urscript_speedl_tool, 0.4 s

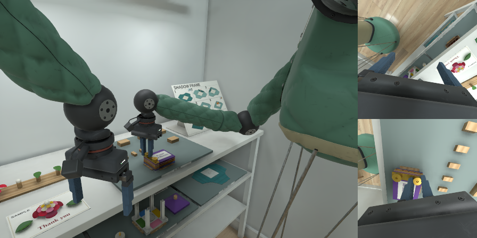R -115 381 730, 0 100 0, -92 0 40, 20. L -154 306 359, 0 100 1, -96 0 27, 110. Base. Camera 442, 1 31 95, 100 -3 0

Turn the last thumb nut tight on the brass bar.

speedl(in_tool([-0.001, 0.001, -0.001, 0.00, 0.00, 0.05]), a=5) # right
rq_move(184) # right
speedl(in_tool([0.000, 0.000, 0.000, 0.00, 0.00, 0.00]), a=5) # left
rq_move(0) # left
set_base([0.000, 0.000, 0.000])
